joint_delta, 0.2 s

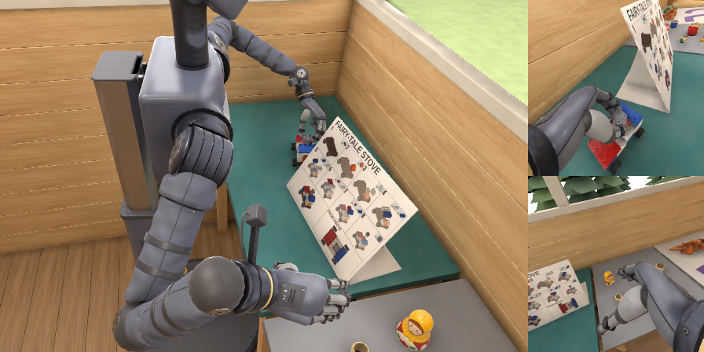R joints -29 38 88 130 -78 99 -142, 257 -442 1142, 30 64 -71, 90 -43 0, 96, tips 15 -12 123, 21 106 124, 4 106 125, -13 107 122, -28 104 102. L joints 35 80 -62 101 126 -41 -34, 414 309 886, -27 -41 -87, -83 56 -1, 24, tips 17 -27 125, 25 -66 126, 6 -66 124, -10 -43 55, -22 -41 50. Torso joints 732. Base. Camera 113 -822 1723, 10 74 -67, 99 -9 5

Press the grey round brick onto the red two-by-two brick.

R500503498501499499503500t500500500 L497496497495498502497485t500475492i497515495m500508498r500501501l500500501 B500500500
